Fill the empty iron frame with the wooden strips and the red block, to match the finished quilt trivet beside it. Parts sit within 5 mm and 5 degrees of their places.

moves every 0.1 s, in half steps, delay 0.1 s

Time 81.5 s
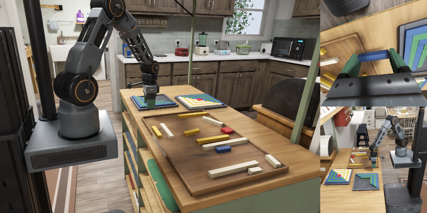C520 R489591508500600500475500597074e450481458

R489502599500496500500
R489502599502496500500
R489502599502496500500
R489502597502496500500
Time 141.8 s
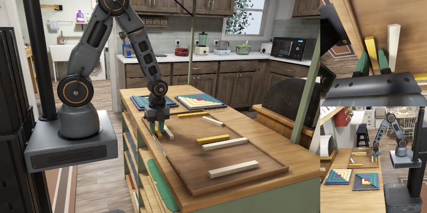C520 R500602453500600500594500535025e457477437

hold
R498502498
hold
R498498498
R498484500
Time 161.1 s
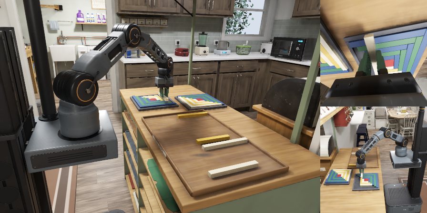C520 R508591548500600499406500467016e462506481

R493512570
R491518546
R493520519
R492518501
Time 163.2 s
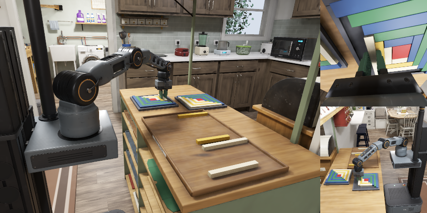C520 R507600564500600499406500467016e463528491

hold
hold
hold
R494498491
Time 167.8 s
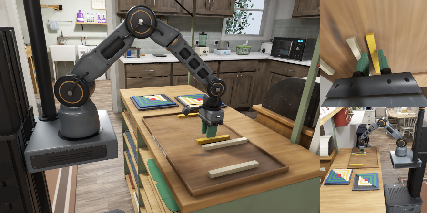C520 R552597437500600500469500595025e481493430

R498530498
hold
R496502499
R496502501500500500474
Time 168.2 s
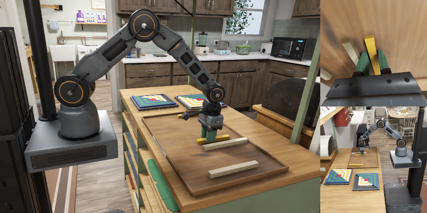C520 R552601437500600500469500595025e484495430

hold
R498500498
hold
hold
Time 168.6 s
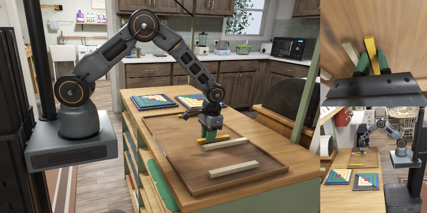C520 R552602437500600500469500595020e484496430

hold
R496498501
R496482501
R493466507
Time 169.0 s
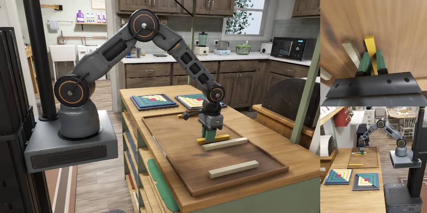C520 R552601437500600500469500595016e484495430

R482458527
R468462552
R455472576
R450482591
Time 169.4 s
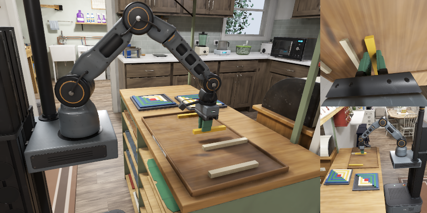C520 R548593445500600500469500595016e478490432

R447492598
R445498600
R445502598
R445502598
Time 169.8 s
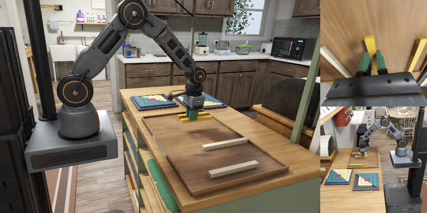C520 R537591467500600500469500595016e472487441

R445500600
R445500600500498500500
R445502598
R447502598
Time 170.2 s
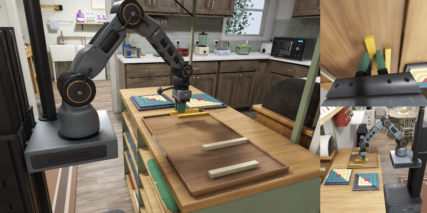C520 R526591488500600499468501595016e467486450

R446500596
R445500598
R445502600
R447502598
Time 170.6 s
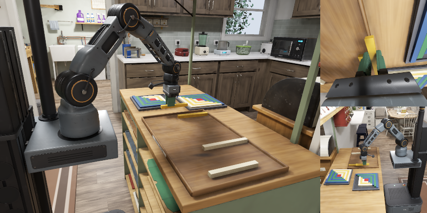C520 R515591510500600499468501595016e463488460

R445502598
R445500598502498500500
R446502596
R447502598
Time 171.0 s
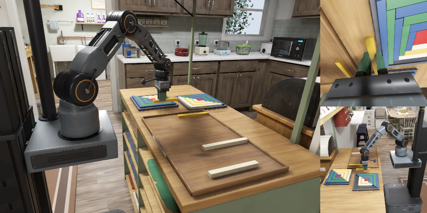C520 R503591531500600499467500594016e459493471

R445502598
R444500596
R446500596
R446502594
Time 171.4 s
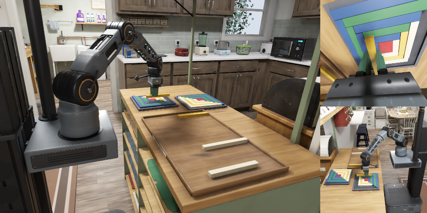C520 R492591553500600499467500594016e455502482

R446504592
R450506583
R458512565
R469516545500498500500
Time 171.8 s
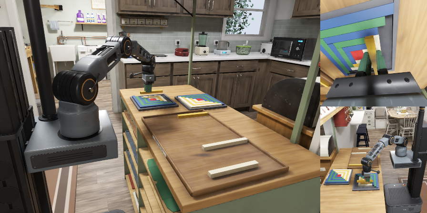C520 R482592573500600499467501594016e451517493

R481518521
R488520502
R495512493
hold
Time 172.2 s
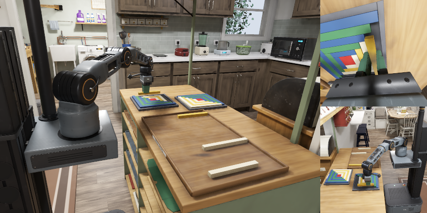C520 R479596578500600499466501594016e449529498

hold
hold
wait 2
R496500488
hold
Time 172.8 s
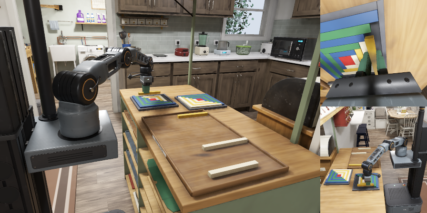C520 R479596578500600499466501594016e450530498

hold
R496502490
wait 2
R494514491
R494526491
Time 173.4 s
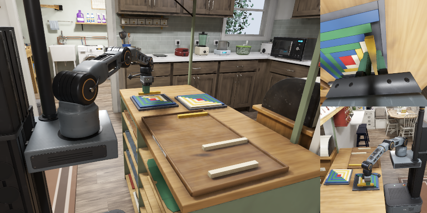C520 R479596578500600499466501594016e450529498

R494526487
R491516483502500500510
R492508485500500500506
R495504493500500500509
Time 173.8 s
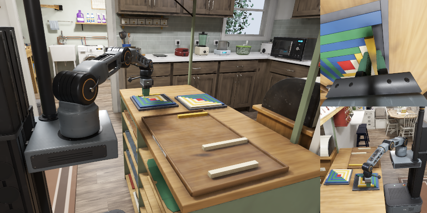C520 R479600577500600500466500594016e450528498

hold
hold
hold
R498498490
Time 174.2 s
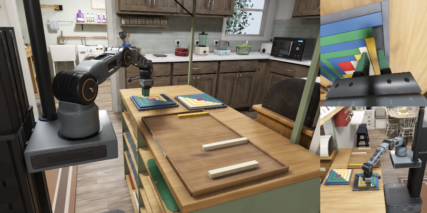C520 R479601577499600499466500594025e450529498

R503486483
R514472473
R531466455
R544470434500502500500
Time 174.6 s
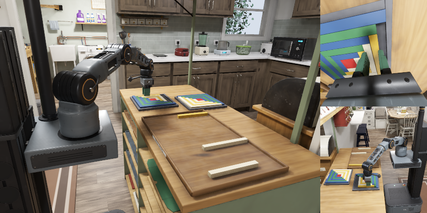C520 R480598575499600500466500594025e450524496

R554478422
R559486416
R561494415
R561498415500502500500
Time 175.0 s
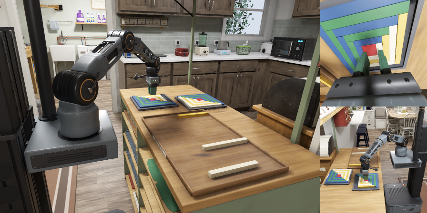C520 R492593559499600500467500594025e455509487

R559500416
R559500416
R561500415500502498500
R559500416
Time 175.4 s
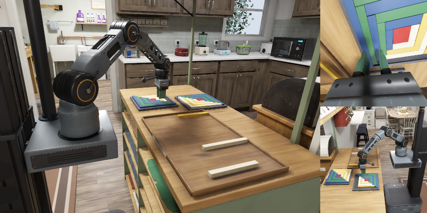C520 R506592541499600500468500595025e461501478

R561500415
R561500415498502500500
R561502415
R560500418
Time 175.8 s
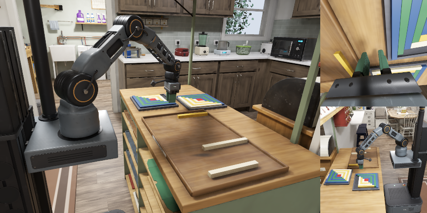C520 R519592523499600500469500595025e466497469

R558502418500502498500
R553504425
R543510437500502500500
R531516453
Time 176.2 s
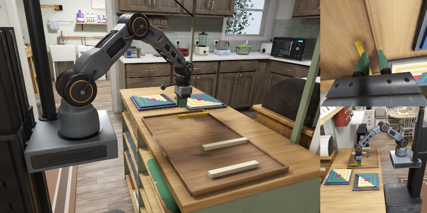C520 R532593506500600500470500595025e472496461

R518520473
R504518489
R498510498
hold
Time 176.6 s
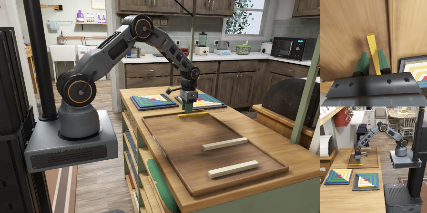C520 R537596500499600500471500596025e475497459

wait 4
R496500499
hold
hold
R496518499
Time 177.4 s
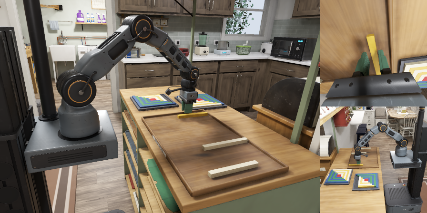C520 R537596500499600500471500596025e475498459

R496534501
R498530500
R498512498
hold
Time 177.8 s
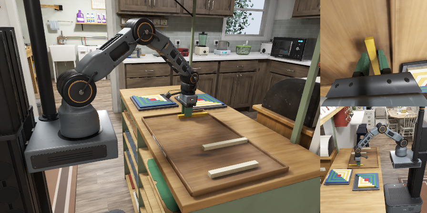C520 R537601500499600500471500596025e477500460

hold
hold
R498502498500502500474
hold
hold
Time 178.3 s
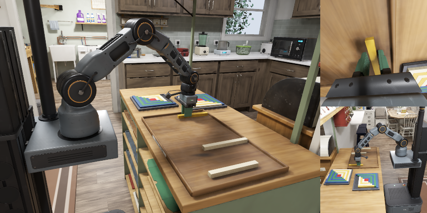C520 R537602500499600500471500596025e477500460

hold
hold
hold
R496490499
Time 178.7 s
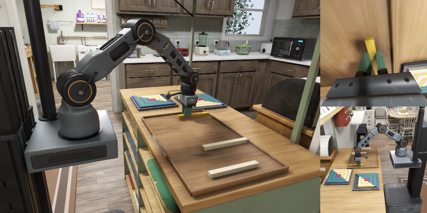C520 R537602500499600500471500596016e477500460

R496472501
R493460509500492498500
R487458522500480500500
R481466535500470500500
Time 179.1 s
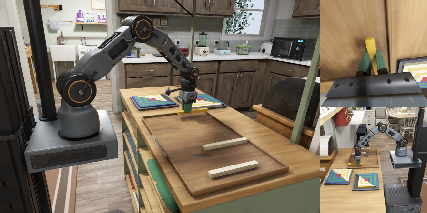C520 R537596502500600500467500595016e475498460

R477478546500464500500
R476488552500462500500
R474496555500462500500
R474500555500462500500
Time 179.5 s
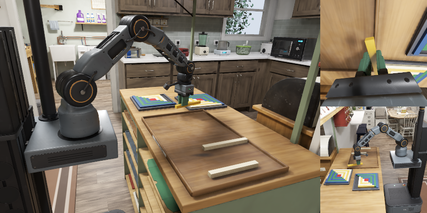C520 R533591512500600499444500583016e472497463

R474502555500462500500
R476500554502462500500
R476500552502464500500
R474500553500464500500
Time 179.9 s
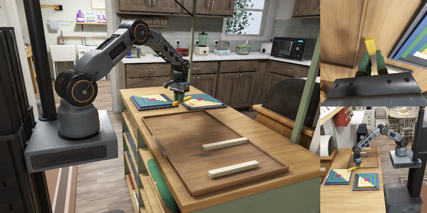C520 R528591524499600499423500563016e471501469

R474502553500462500500
R474502553500462500500
R474500553502462500500
R474500553502462500500
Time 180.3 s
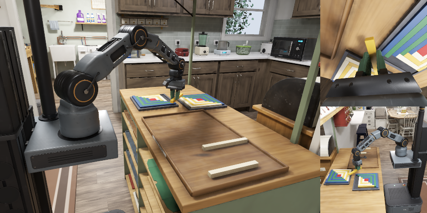C520 R523591536499600499408500539016e469506475

R474500553500464500500
R474502553500464500500
R474502551500462500500
R473502549502462500500
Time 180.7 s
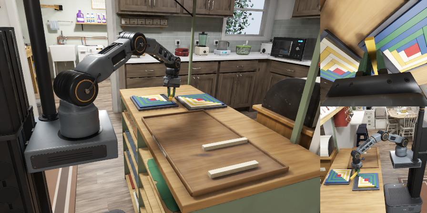C520 R519591548499600499401500513016e468513481

R473504547502462500500
R476508538500464500500
R480514527500464500500
R484518515500466500500
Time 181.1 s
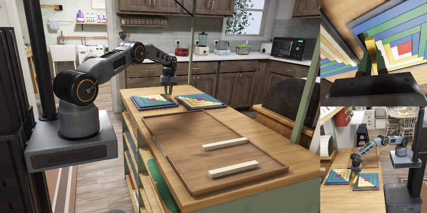C520 R514592559500600499401499484016e466522487

R488518502502472500500
R491514493502480500500
R492506491
hold
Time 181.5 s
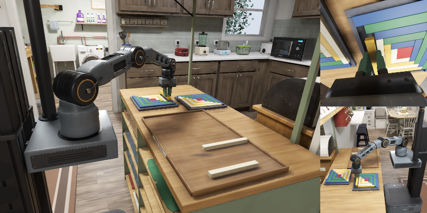C520 R513595561500600499406499466016e466527489

hold
hold
R494514491
R494526489
R492526485
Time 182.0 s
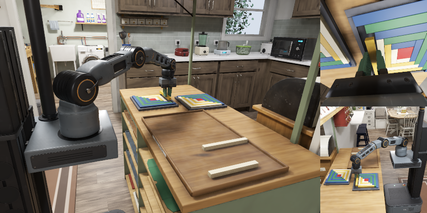C520 R514596561500600499406499466016e466528490

R489516483500500498510
R490508485500500498506
R492504491500500500509
hold
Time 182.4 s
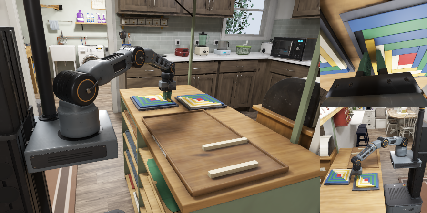C520 R513600560500600499406500467016e466527489

hold
hold
R494498491
R499486482
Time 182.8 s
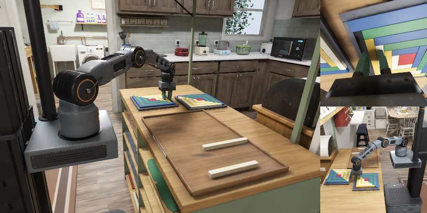C520 R513601560500600499406499466025e466527489

R503472465
R509466440500510500500
R517468414502520500500
R520478400500524500500
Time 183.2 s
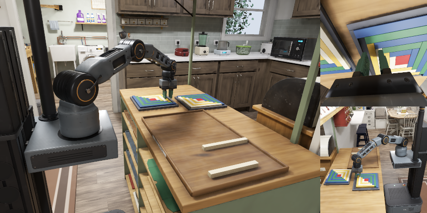C520 R515596553500600499405500469025e466518485

R521486393500526500500
R523494389500528498500
R523498389500528498500
R523500389498526500500
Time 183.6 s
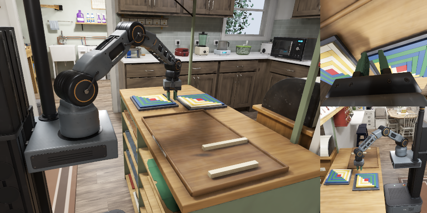C520 R520592531500600500401500488025e467501473

R523500389498526500500
R524500387498526500500
R523500389500526500500
R523502391500528500500
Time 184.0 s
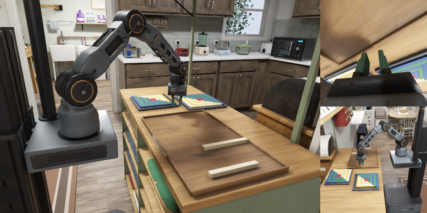C520 R525592507500600500400500508025e468492461

R523500389500528500500
R523500389498526500500
R523500389498526500500
R525502389498528500500
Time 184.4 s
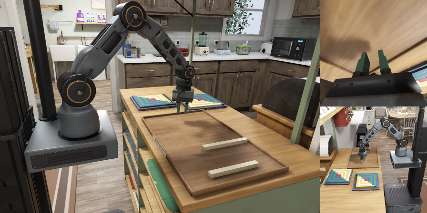C520 R531592484500600500404500527025e469488450

R523502391500528500500
R523500391500526500500
R523500389500526498500
R523500391498526498500
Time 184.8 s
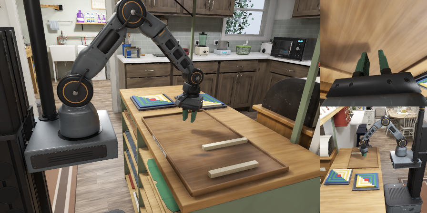C520 R536592460500600500412500547025e471486439

R525500389498528500500
R525500391500528500500
R523502391500526500500
R523502391498526500500
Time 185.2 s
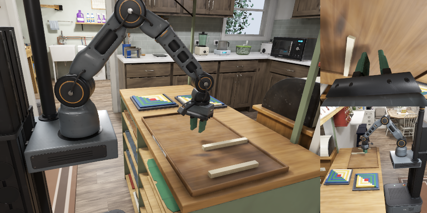C520 R542592436500600500423500564025e473486429

R523502389498526500500
R525500389500528498500
R523500391500528498500
R522502395498526500500
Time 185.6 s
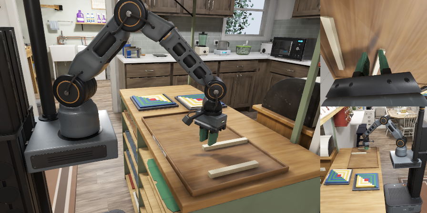C520 R547592413500600500437500578025e477489419

R521506401498526500500
R518512420500526500500
R511516440500526500500
R505518467500524500500
